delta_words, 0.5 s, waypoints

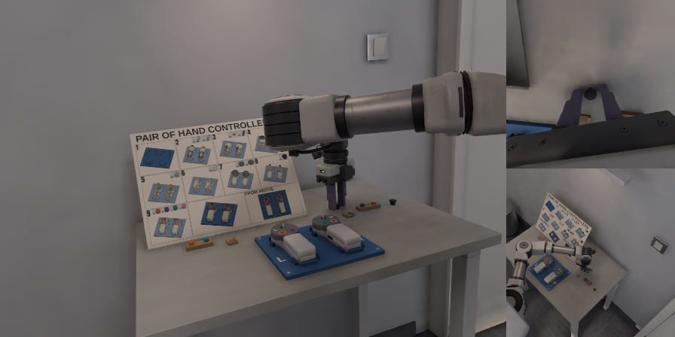R 204 346 924, 0 100 0, 77 0 63, 31. Base. Camera 361, -2 23 97, 100 9 0

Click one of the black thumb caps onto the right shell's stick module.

R right 0 tipaway 0 close 31 B500500500
